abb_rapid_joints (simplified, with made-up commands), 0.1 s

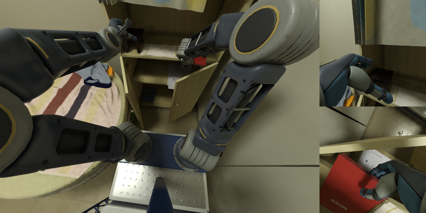R joints 22 20 39 118 111 -34 89, 718 -129 736, 89 -35 -30, -28 10 -95, 36, tips 12 15 104, 18 64 106, 3 64 105, -10 65 102. L joints -31 -21 -38 134 19 -17 23, 638 207 936, 76 -38 -52, -60 -73 -34, 81, tips 13 10 103, 18 -89 104, 3 -89 105, -11 -90 102. Torso joints 213. Camera 127 7 1186, 48 5 -87, 11 -99 0
T_ROB_R: MoveAbsJ [22.4,19.9,39.3,117.8,111.4,-33.9,88.6], v10, fine, tool0;
T_ROB_R: g_MoveTo 36.4;
T_ROB_R: Set_thumb [12.3,14.9,104.3];
T_ROB_R: Set_index [17.7,63.8,105.7];
T_ROB_R: Set_middle [3.4,64.0,105.0];
T_ROB_R: Set_ring [-10.5,64.6,102.0];
T_ROB_L: MoveAbsJ [-31.3,-20.9,-38.3,134.0,18.6,-16.7,23.3], v10, fine, tool0;
T_ROB_L: g_MoveTo 80.6;
T_ROB_L: Set_thumb [12.6,10.3,103.3];
T_ROB_L: Set_index [17.8,-89.0,104.3];
T_ROB_L: Set_middle [3.4,-89.5,105.3];
T_ROB_L: Set_ring [-10.6,-90.1,102.1];
Set_torso [212.9];

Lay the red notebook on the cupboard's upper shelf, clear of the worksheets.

T_ROB_R: MoveAbsJ [18.0,20.0,34.6,120.0,96.8,-32.5,103.2], v200, fine, tool0;
T_ROB_R: g_MoveTo 36.2;
T_ROB_R: Set_thumb [12.3,14.4,104.8];
T_ROB_R: Set_index [17.7,64.0,105.7];
T_ROB_R: Set_middle [3.4,64.0,104.9];
T_ROB_R: Set_ring [-10.6,64.8,102.3];
